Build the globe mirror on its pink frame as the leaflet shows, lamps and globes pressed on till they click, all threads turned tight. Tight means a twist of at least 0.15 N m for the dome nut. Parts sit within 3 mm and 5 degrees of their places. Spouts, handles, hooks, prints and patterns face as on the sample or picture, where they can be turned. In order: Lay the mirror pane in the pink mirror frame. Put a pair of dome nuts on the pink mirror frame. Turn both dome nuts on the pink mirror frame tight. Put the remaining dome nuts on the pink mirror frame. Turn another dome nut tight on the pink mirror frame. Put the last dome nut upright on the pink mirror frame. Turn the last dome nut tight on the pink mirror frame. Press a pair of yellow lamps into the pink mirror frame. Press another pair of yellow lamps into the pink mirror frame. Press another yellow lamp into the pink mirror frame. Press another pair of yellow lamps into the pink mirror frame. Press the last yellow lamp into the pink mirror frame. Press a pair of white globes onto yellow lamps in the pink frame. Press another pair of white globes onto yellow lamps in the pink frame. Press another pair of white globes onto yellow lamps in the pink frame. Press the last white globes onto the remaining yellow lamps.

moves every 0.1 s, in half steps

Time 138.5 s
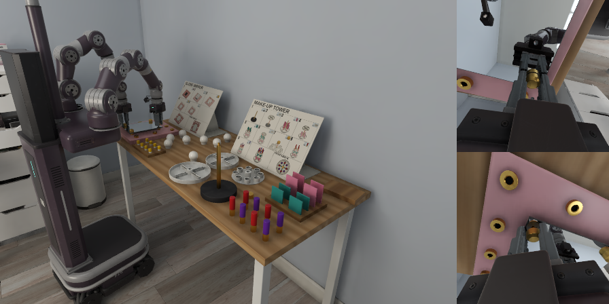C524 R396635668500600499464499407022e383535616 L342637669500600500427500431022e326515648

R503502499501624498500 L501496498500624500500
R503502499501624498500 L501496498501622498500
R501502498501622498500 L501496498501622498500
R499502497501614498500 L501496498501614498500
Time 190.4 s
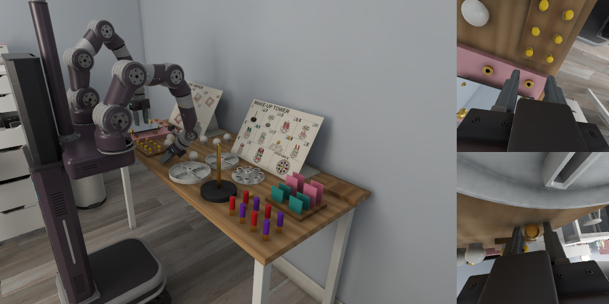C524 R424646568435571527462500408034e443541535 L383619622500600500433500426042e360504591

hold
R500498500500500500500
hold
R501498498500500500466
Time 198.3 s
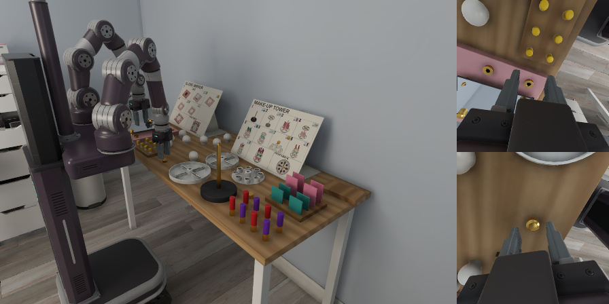C524 R424642568500600500461500408042e416519544 L383619622500600500433500426042e360504591

R502514496
R502530496
R502532496
R499524497
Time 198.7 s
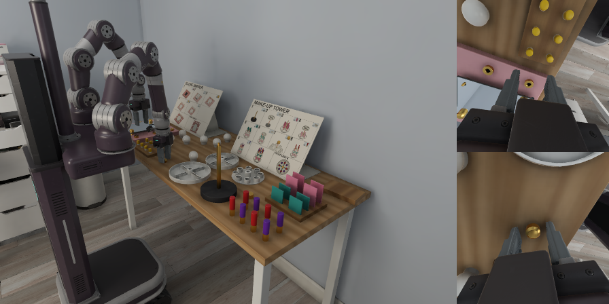C524 R425647568500600500461500408042e417523547 L383619623500600500433500426042e360504591

R499514497
hold
hold
R498498499502500501460
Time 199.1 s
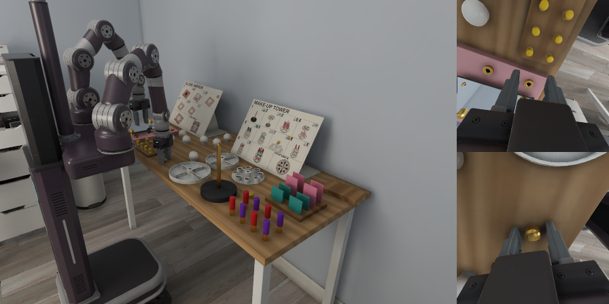C524 R425648568500600500461500408042e418524548 L383619622500600500433500426042e360504591

R498498499502500501460
R499498497500500500469
hold
hold
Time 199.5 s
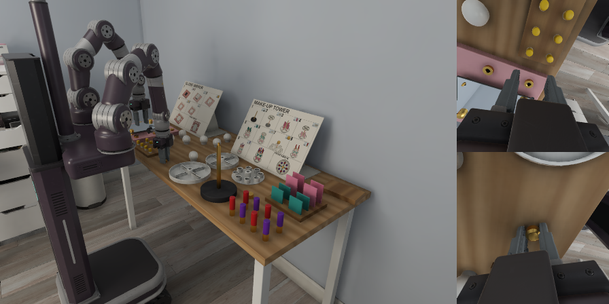C524 R425648568500600500461500408022e418524548 L383619622500600500433500426042e360504591

hold
R501474498
R501448498
R501420498
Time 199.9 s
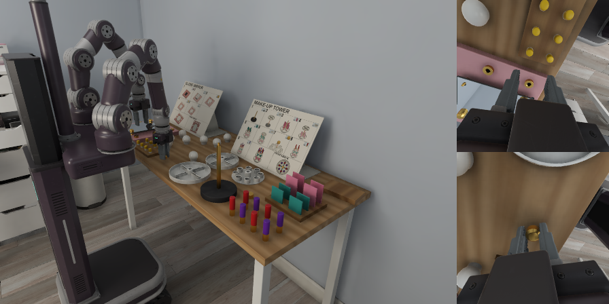C524 R425641568500600500461500408022e417520545 L383619623500600500433500426042e360504591

R502406501500498500500
R506414511500484500500
R509436519497468501500
R512460521497450501500
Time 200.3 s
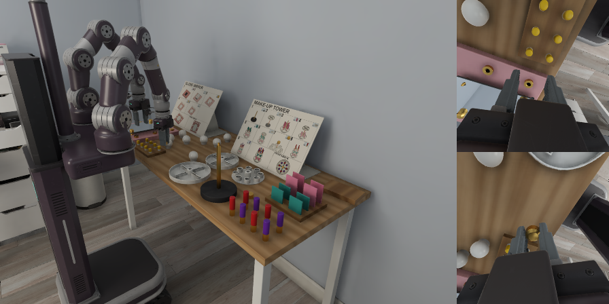C524 R426625571500600500477500403022e414510536 L383619622500600500433500426042e360504591

R511480518500434500500
R509490518500428500500
R508492517500426500500
R509494518502428501500
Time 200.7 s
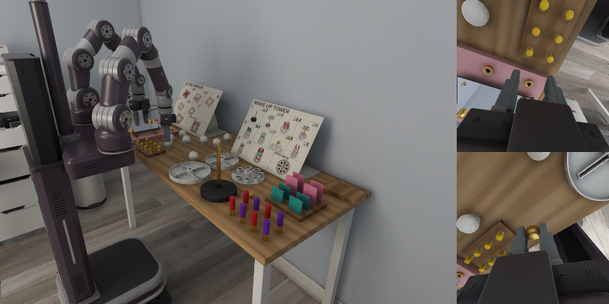C524 R428623575499600500529500404022e415509536 L383619622500600500433500426042e360504591

R511496518503428499500
R512496521501426498500
R511498523500426500500
R511498523500426500500
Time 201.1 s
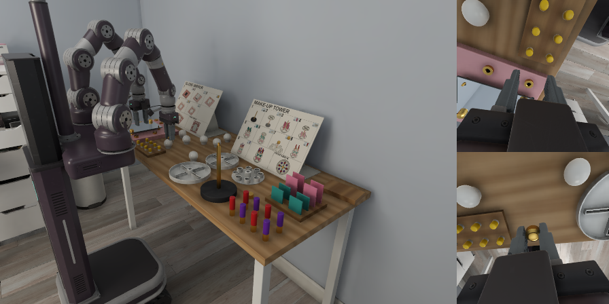C524 R431623580499600500574500433022e416511538 L383619622500600500433500426042e360504591

R513498524503428499500
R511498523503428499500
R512498521500426500500
R512498521500426500500
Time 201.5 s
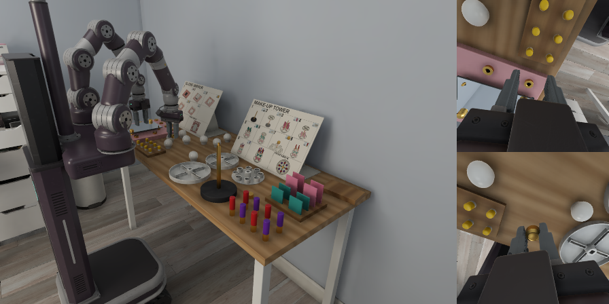C524 R434623585499600500598500480022e418513541 L383619622500600500433500426042e360504591

R513498524501428498500
R511498523501428498500
R511498523500426500500
R512498521500426500500
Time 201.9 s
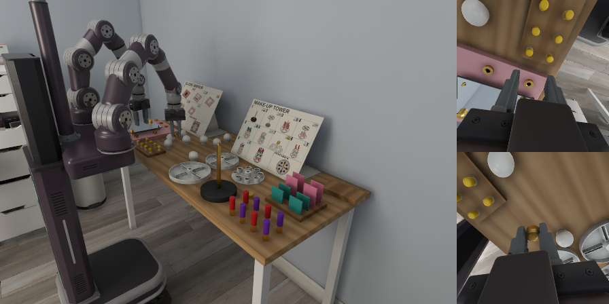C524 R436623590500600500595500533022e419516544 L383619622500600500433500426042e360504591

R513498524502426501500
R513498524502426501500
R513498524503428499500
R512500521501426498500
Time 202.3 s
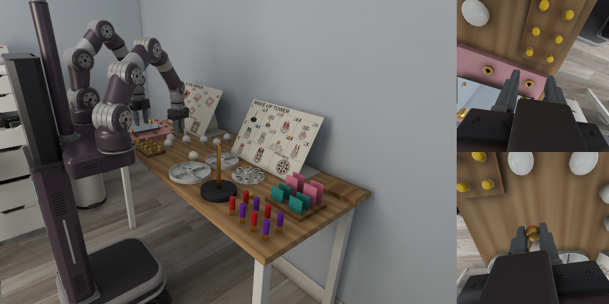C524 R439623596500600500564500576022e420519547 L383619622500600500433500426042e360504591

R511498523501426498500
R511498523500426500500
R513498524502426501500
R514498522502426501500
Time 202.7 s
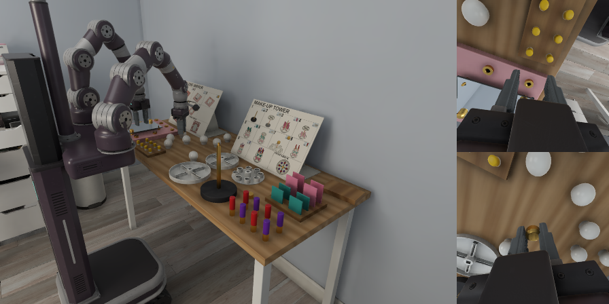C524 R442623601499600500516500599022e422522550 L383619623500600500433500426042e360504591

R512498521501426498500
R512498521501428498500
R510498520502436501500
R509498515502450501500
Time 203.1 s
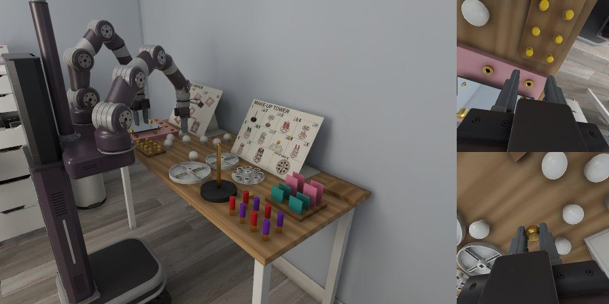C524 R445623606499600500467500594022e423526552 L383619623500600500433500426042e360504591

R507498510503464499500
R503498503501482498500
R500498500500494500500
hold
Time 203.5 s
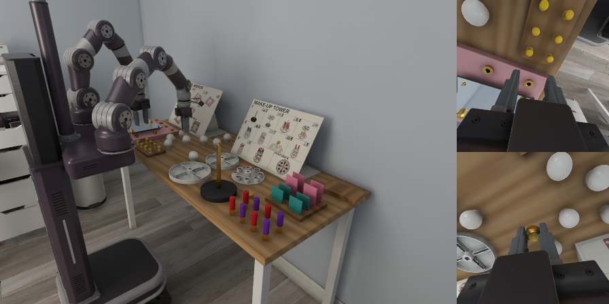C524 R445623607500600500456500590022e424527553 L383619622500600500433500426042e360504591

hold
B500501500
B501507503
B502518507
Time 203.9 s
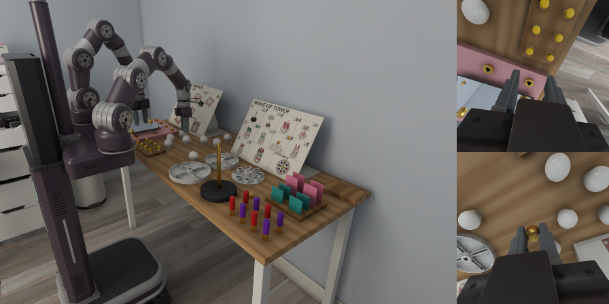C524 R445623607500600501456499590022e423527554 L383619623500600500433500425042e360504592

B504532512
B505544516
B506554520
B506561523
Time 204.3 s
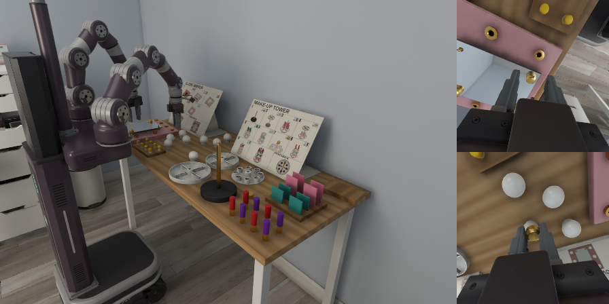C524 R429623629500600500451500587022e412527571 L366619641500600500437500422042e347504606

B507564525
B507564525
B507561523
B506555521
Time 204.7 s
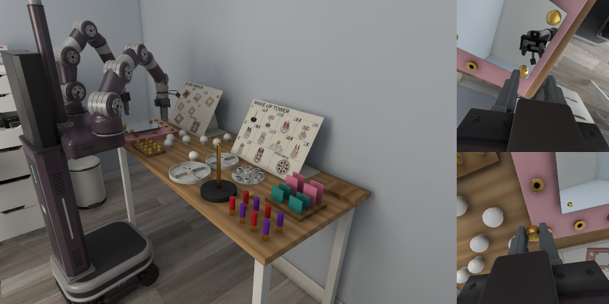C524 R406623656500600500445500583022e393527597 L342619664500600500443500418042e326503627

B505546518
B504536514
B503523508
B501510503
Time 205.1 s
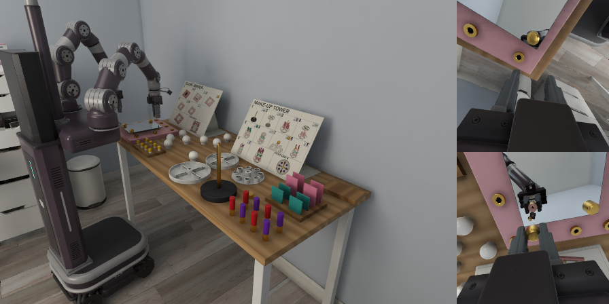C524 R393623669500600500442500581022e382527612 L329619675500600500446500416042e313503639

hold
hold
hold
hold
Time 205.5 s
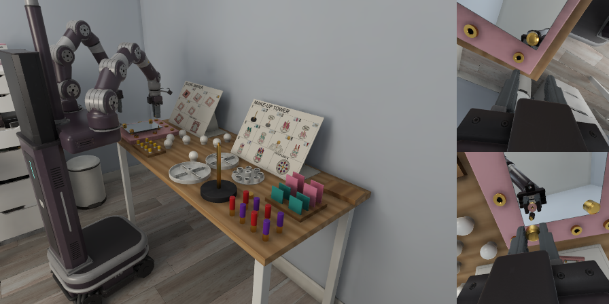C524 R394623669500600500442500582022e381527612 L330619674500600500446500416042e312503639

hold
hold
hold
R506516494
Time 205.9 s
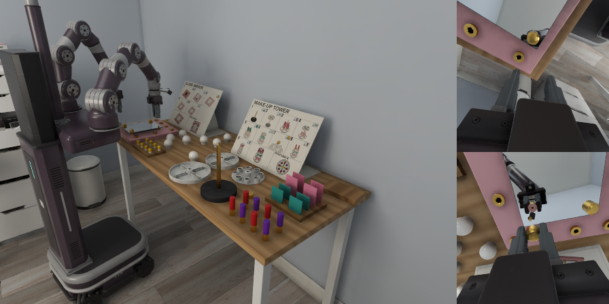C524 R394623669500600500442500581022e381527612 L330619674500600500446500416042e312504639

R509536494
R511548495
R508548496
R503534495
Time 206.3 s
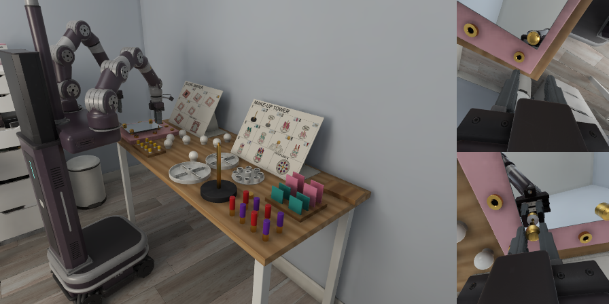C524 R396633668499600500442500582022e383532615 L330619674500600500446500416042e312504639

R501520496
R499512497
R499512497
hold
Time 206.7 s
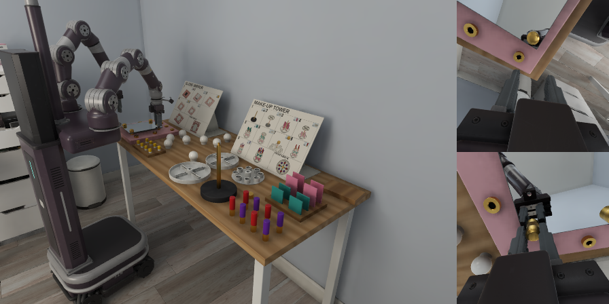C524 R395636668500600500442499581022e383534616 L330619674500600500446500416042e312503639

R501504498
hold
hold
R501498498500550500500
R501498498500598500500
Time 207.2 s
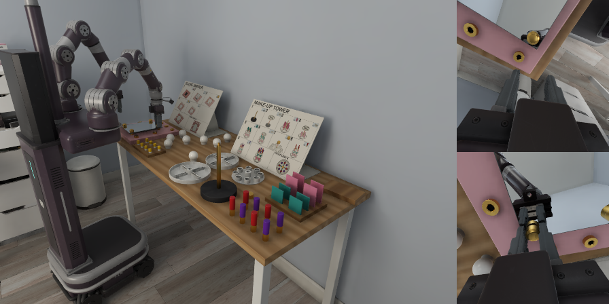C524 R395637668499600500453500588022e383534616 L330619674500600500446500416042e312504639

R501498498500622500500
R501498498500622500500
R501498498500622500500
R501498498500622500500
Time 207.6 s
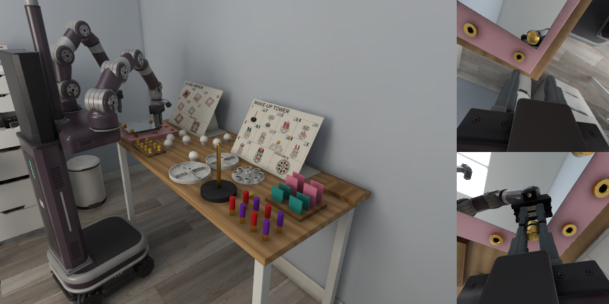C524 R395637668500600501539500592022e383534616 L330619674500600500446500416042e312504639

R501498498500622500500
R501498498500622500500
R501498498500622500500
R503498499499622502500
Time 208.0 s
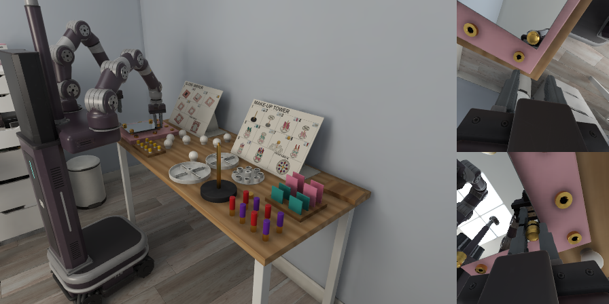C524 R395637668500600500596500528022e383534616 L330619674500600500446500416042e312504639

R503498499499622502500
R503498499500622500500
R503498499500624500500
R503498499500622500500
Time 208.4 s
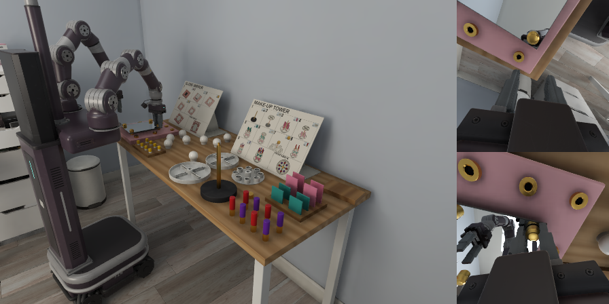C524 R395637668499600500582500443022e383535616 L330619674500600500446500416042e312504639

R503498499501622498500
R503498499501622498500
R503498499500624500500
R503498499500622500500
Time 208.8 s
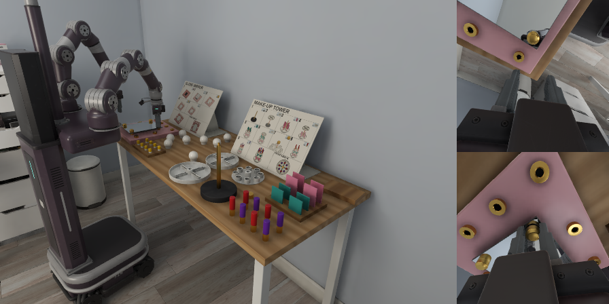C524 R395637668499600500507500400022e383535616 L330619674500600500446500416042e312504640

R503496499501622498500
R503496499501622498500
R504496498500622500500
R504496498500622500500
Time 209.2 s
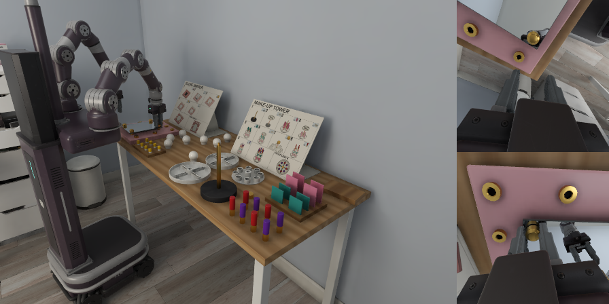C524 R395637668499600500427500432022e383535616 L330619674500600500446500416042e312504639

R504496498500622500500
R503496499498616499500
R501496498498574499500
R501496498500528500500
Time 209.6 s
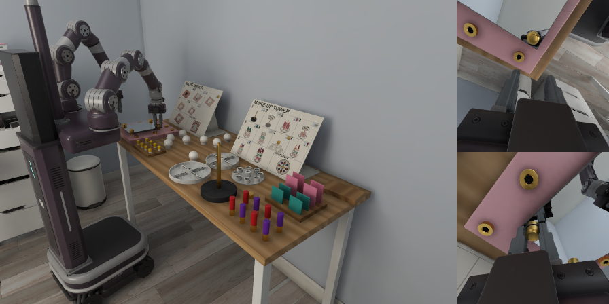C524 R395637668500600500400500500022e383535616 L330619674500600500446500416042e312504639

hold
hold
R499498497
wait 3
R501498498500450500511
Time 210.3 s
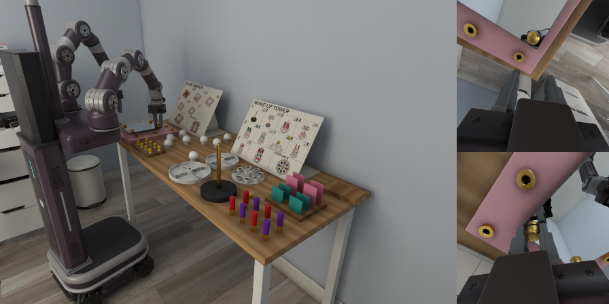C524 R395637668500600500400500502022e383535616 L330619674500600500446500416042e312504639

R501496498500400500500
R501496498503378499500
R501498498502378501500
R501498498500378500500
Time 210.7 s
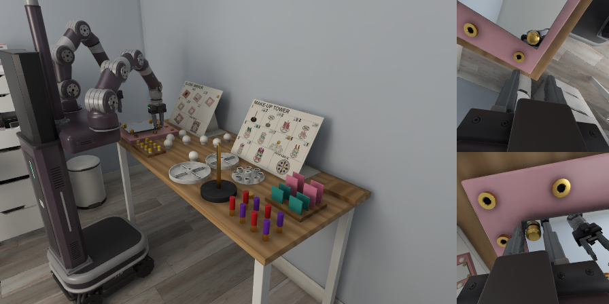C524 R395637668500600500428500431033e383535616 L330619674500600500446500416042e312504639

R501498498500376500500
R499498497500378500500
R499498497500376500500
R499498497502378501500
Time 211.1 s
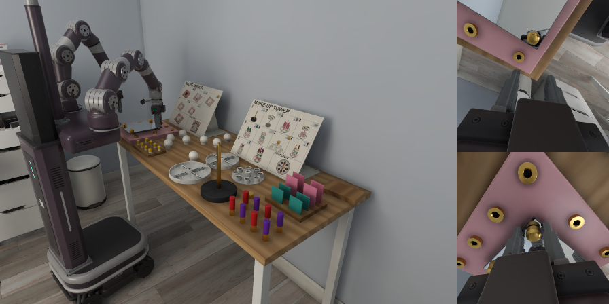C524 R396637668500600500510500400033e383535616 L330619674500600500446500416042e312504639

R499498497502376501500
R501498498500376500500
R501498498500376500500
R499498497500378500500
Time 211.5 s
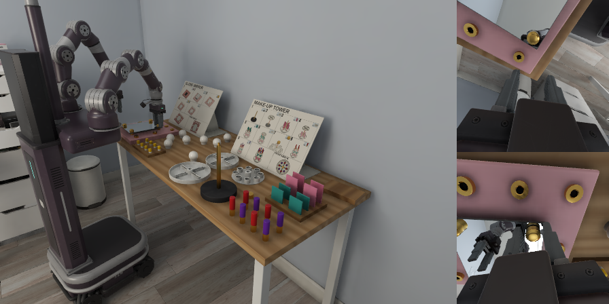C524 R396637668499600500584500446033e383535616 L330619674500600500446500416042e312504639

R499498497501378498500
R499500497501378498500
R499500497500378500500
R499498497500376500500
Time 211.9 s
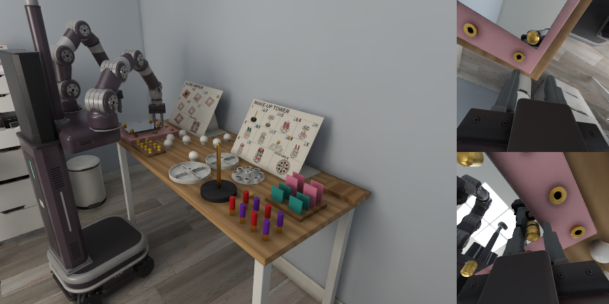C524 R395637668500600500595500532033e383535616 L330619674500600500446500416042e312504639

R501498498500378500500
R501498498500376500500
R499498497500376500500
R499498497500378500500
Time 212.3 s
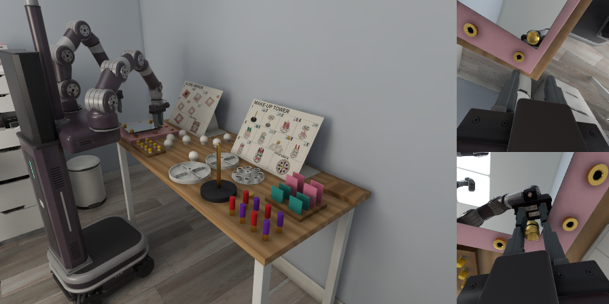C524 R396637668500600500534500594033e383535616 L330619674500600500446500416042e312504639

R499498497502378501500
R499498497502376501500
R501498498501392498467
R501498498501476498500
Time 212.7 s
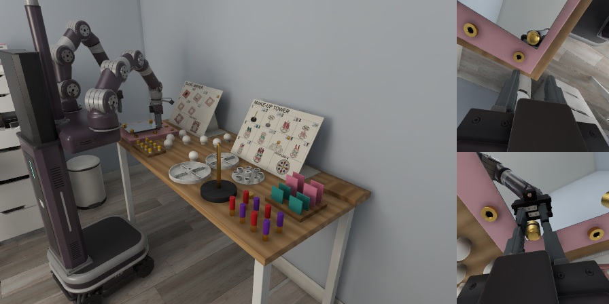C524 R396637668499600500459500591033e383535615 L330619674500600500446500416042e312504639

R499498497500568500500
R499498497500614500500
R499498497500622500500
R501498498500622500500
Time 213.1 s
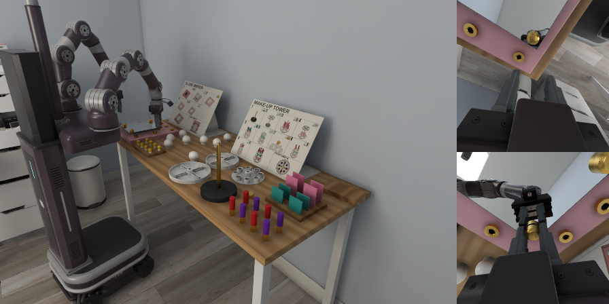C524 R396637668500600500514500599022e383535615 L330619674500600500446500416042e312504639

R501498498500624500500
R501498498500624500500
R500498500500624500500
R500498500500624500500
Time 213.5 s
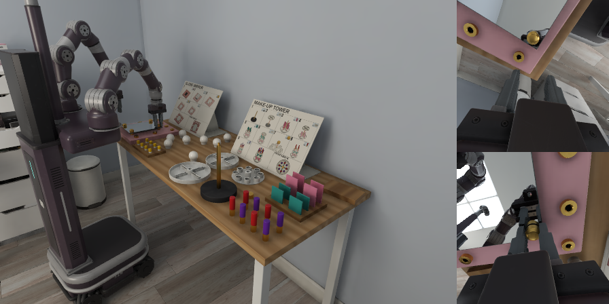C524 R395637668500600500580500560022e383535615 L330619674500600500446500416042e312504639

R500498500500624500500
R502498501500622500500
R502498501500622500500
R503498499503622499500
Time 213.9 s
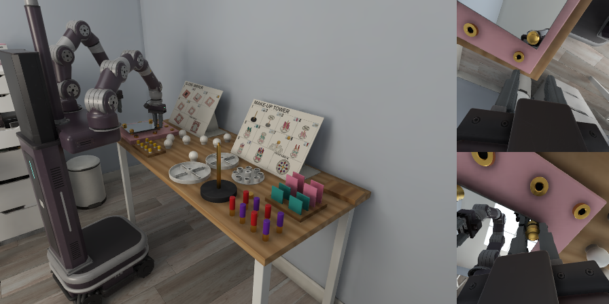C524 R395637668500600499597500475022e383535616 L330619674500600500446500416042e312504639

R503498499501624498500
R503498499500624500500
R503498499500624500500
R503498499501622498500
